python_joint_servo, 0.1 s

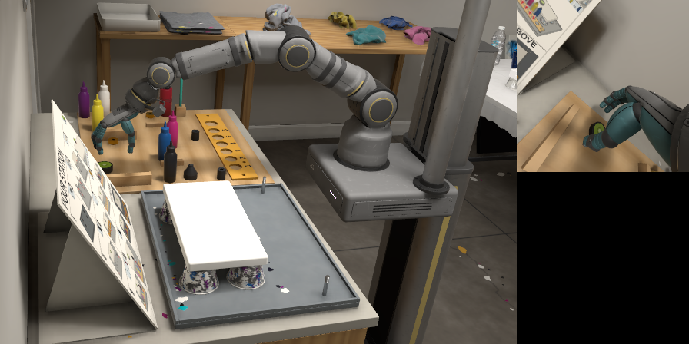R joints 0 52 -8 58 13 34 -9, 693 -27 88, -1 0 -100, 100 -3 -1, 56, tips 12 5 104, 18 73 105, 3 73 105. Torso joints 556. Base. Camera 769 1343 741, -27 -85 -45, -96 26 10
arm.servo_j([-0.007, 0.909, -0.147, 1.019, 0.225, 0.587, -0.158])
arm.gripper.move(0.056)
arm.move_thumb(0.012, 0.005, 0.104)
arm.move_index(0.018, 0.073, 0.105)
arm.move_middle(0.003, 0.073, 0.105)
torso.move(0.556)
base.move(0.000, 0.000, 0.000)

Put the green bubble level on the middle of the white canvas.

arm.servo_j([0.057, 1.089, -0.175, 0.768, 0.233, 0.657, -0.108])
arm.gripper.move(0.055)
arm.move_thumb(0.012, 0.006, 0.104)
arm.move_index(0.018, 0.074, 0.105)
arm.move_middle(0.003, 0.074, 0.105)
